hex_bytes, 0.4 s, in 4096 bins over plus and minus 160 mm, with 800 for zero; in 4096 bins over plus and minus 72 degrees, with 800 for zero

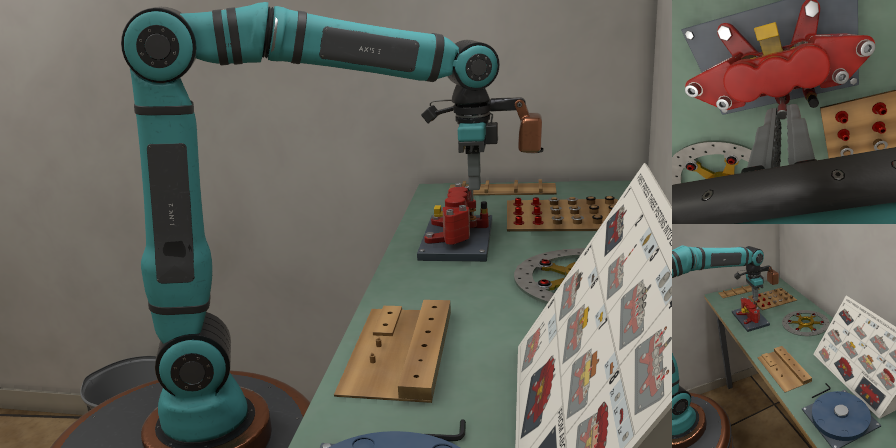R 233 385 1305, 0 100 1, 25 -1 97, 8. Camera 505, -3 32 95, 100 9 0

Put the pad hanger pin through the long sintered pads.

7F97F88CA800800800FFF
